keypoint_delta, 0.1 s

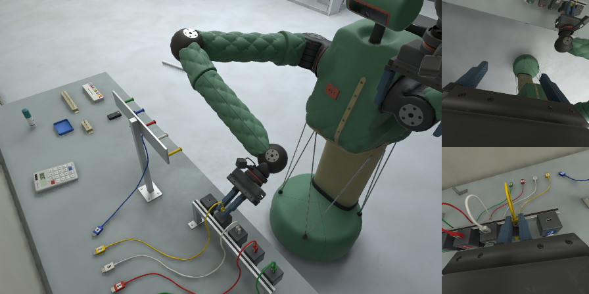R 13 750 509, -69 50 -53, -61 0 79, 14. L 357 352 459, 0 100 0, -59 0 80, 110. Base. Camera 901, 0 70 72, 100 -1 0

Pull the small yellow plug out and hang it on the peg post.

R501483502496498504503498495 L501499501 B500500500
